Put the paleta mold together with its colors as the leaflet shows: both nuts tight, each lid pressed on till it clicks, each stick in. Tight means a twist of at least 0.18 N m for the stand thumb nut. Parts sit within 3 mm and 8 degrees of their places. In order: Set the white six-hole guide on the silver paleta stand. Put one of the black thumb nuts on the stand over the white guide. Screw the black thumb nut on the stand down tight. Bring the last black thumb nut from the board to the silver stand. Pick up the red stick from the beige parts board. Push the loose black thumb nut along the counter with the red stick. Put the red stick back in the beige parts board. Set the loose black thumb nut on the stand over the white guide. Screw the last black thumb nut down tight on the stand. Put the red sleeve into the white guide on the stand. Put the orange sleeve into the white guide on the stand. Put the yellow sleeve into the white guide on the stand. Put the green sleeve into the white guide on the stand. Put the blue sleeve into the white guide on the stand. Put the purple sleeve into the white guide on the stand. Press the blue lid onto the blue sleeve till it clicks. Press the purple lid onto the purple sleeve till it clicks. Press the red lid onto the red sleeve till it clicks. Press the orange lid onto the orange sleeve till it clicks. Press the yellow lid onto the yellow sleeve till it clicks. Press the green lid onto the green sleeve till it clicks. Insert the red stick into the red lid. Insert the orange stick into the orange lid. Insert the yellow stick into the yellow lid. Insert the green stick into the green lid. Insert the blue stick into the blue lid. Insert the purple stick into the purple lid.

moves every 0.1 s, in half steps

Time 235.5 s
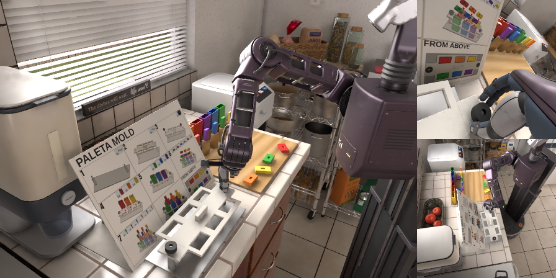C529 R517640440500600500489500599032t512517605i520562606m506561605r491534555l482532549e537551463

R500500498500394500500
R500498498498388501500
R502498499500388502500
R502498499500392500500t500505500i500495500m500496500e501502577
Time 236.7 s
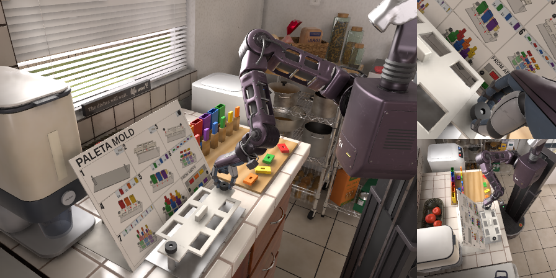C529 R517639440500600499409501542021t512521605i521554606m505554605r491534554l482533549e537550481

R502500499502606499500t502520494i498490497m500493497e498496417
R502500499502614500500t504522493i498490496m500492497r500500498l500500498e498506427
R502500500500614500500t505523492i497488496r500500498e500508442
R502500500500610500500t504520494i498490497e503506447
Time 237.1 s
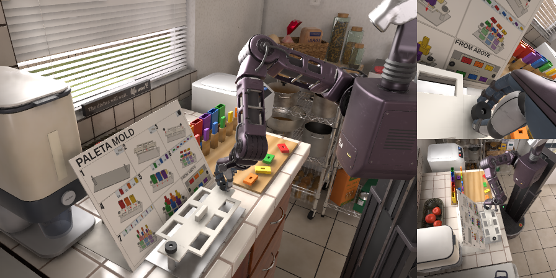C529 R517640440500600500464500593020t511522605i521554606m505554605r492534552l482533546e537551467

R502498499500578500500t501508498i499496499m500497499r500500501e503502462
R500498498500536500500t499499500i500501500m500501500l500500501
R500500500500508500500t500497500i500503500m500503500
R502500500500500500500t500495500i500504500m500504500
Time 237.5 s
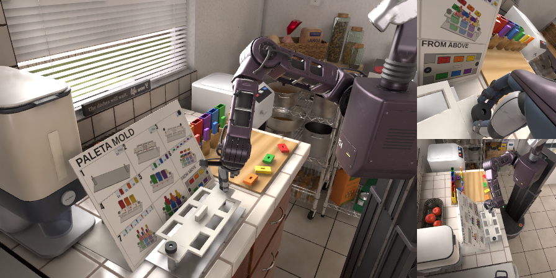C529 R517640440500600500498500600024t510519605i521556606m505556605r492534552l482533547e537551462

R502500499500470500500t502495500i500508500m500506500r500500501l500500501e500498510
R500500498500434500500t502497500i499505500m500504500r500500502l500500501e497500530
R500498500500412500500t502500500l500500501e498496541
R500498500500406502500t501502500r500500502l500500501e507476531
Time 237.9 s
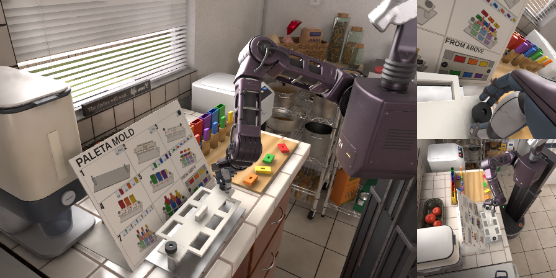C529 R517640440501600500461501592033t512516605i520562606m505561605r492534554l482533548e537551467

R502498499500404502500l500500501
R503498497500406500500l500500501e506482543
R502500499500406500500l501500501e498510574
R500500500500406500500e498524598
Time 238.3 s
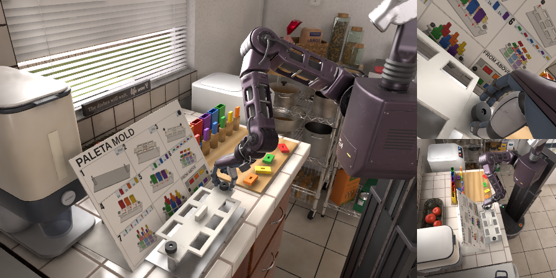C529 R517640440501600500412501548032t513517605i520562606m505561605r492534555l482533549e538548476

R500500500500406502500
R500498498498408501500l500500501e513528604
R503498497500436502500e510528583
R500500500500472500500
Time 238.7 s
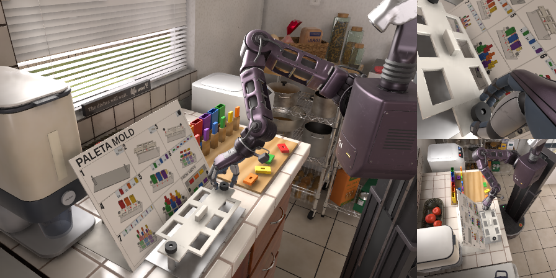C529 R517639440500600500401500489032t513517605i520562606m505561605r492534555l482533550e539553495

hold
hold
hold
R500500498t500506500i500493500m500495500e499508504
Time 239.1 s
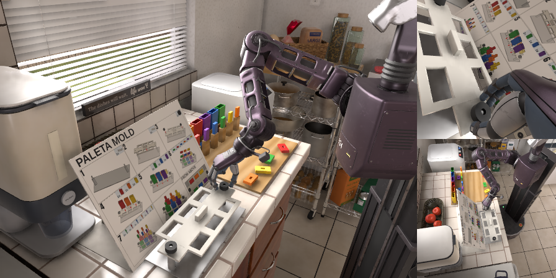C529 R517640440500600500401500487032t513517605i520562606m505561605r492534555l482533550e540553496

R501500496e498516510
Rt500506500i500493499m500495500e499518514
R501500496498500501500t500500499i500492499m500495500
Ri500498499m500495500
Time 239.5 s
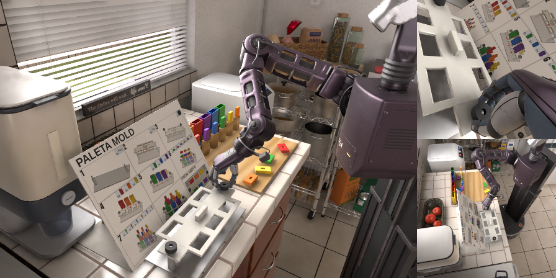C529 R517640440500600499401500487023t512520605i520555606m505556606r492534555l482533550e539556498

Rt501508498i499497499m500498499
Rt502521495i499493498m500494497r500500498l500500498
R502498499502504500500t504531490i498487496m500490495
R500498498502536500500t503524492i498489496m500491496r500500497l501500498e489502468
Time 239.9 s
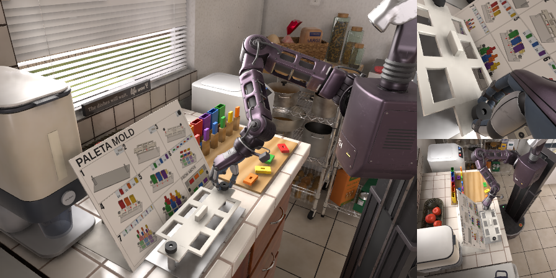C529 R517640440500600499401500488020t512522604i520554606m505555605r492534554l482533549e539557498

R500500498500574498500t503524492i498488496m500489496l501500498e483490430
R500500498500594500500t503525491i498487495m499489495r500500498e483476403
R500500498502592500500t504528489i498486495m499487494r500500498l500500498e489476404
R500498498502560500500t505531487i497485494m499486493r500500498l500500498
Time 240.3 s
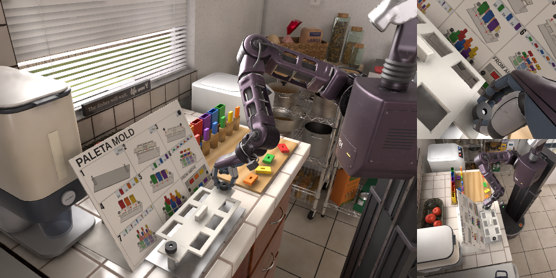C529 R517640440500600499410500543019t510522604i521553605m504555605r492534551l482533547e536554482

Rt507531487r500500498
Rm500485493r500500498l500501498
Rr500501498
hold
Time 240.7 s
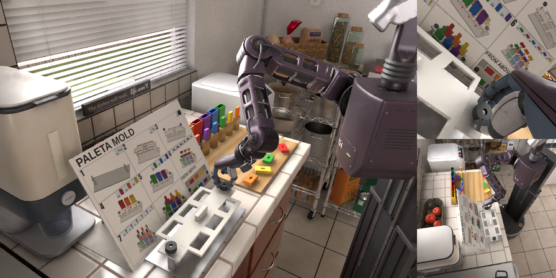C529 R517640439500600500415500552019t510522604i520553605m504555605r492534549l482534544e536554480

R502500500500512500500e502488482
R502500500500532500500e506476460
R502498499500536500500t508531487r500501499l500501499e507478456
hold
